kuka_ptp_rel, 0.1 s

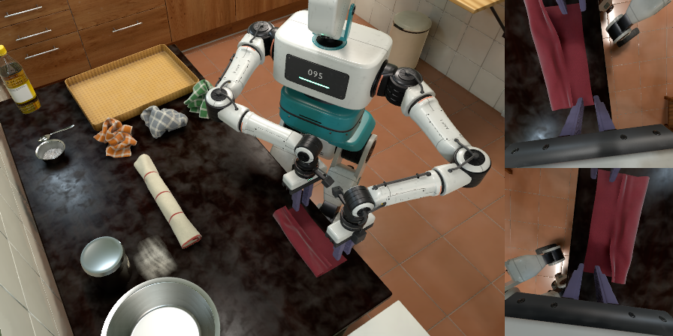R joints 83 -3 -92 87 -97 88 28, 375 97 790, 0 0 -100, 89 -46 0, 26. L joints 84 54 -91 100 86 -85 -71, 468 278 790, 0 0 -100, -89 46 0, 26. Torso joints 274. Base. Camera 1124 366 1897, -55 -33 -77, -51 86 0

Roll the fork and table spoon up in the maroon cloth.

R: PTP_REL {A1 -0.35, A2 -0.08, A3 -0.34, A4 -0.20, A5 -0.32, A6 -0.34, A7 -0.06}
L: PTP_REL {A1 -0.56, A2 -0.05, A3 -0.15, A4 -0.32, A5 -0.39, A6 0.56, A7 -0.22}
